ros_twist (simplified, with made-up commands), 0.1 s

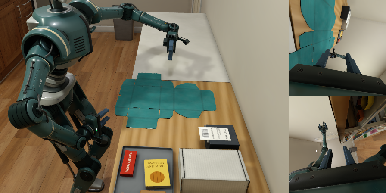R 261 -167 874, 33 94 0, 0 0 -100, 34. L 512 224 1018, 3 -96 -28, 2 -28 96, 50. Base. Camera 607 -1213 1673, -13 83 -54, 99 16 0

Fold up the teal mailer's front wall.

right_twist: {linear: {x: 0.005, y: 0.004, z: -0.027}, angular: {x: 0.00, y: 0.00, z: 0.00}}
right_gripper: {position: 0.034}
left_twist: {linear: {x: 0.015, y: -0.004, z: -0.014}, angular: {x: 0.00, y: 0.00, z: 0.00}}
left_gripper: {position: 0.050}
cmd_vel: {linear: {x: 0.000, y: 0.000}, angular: {z: 0.00}}
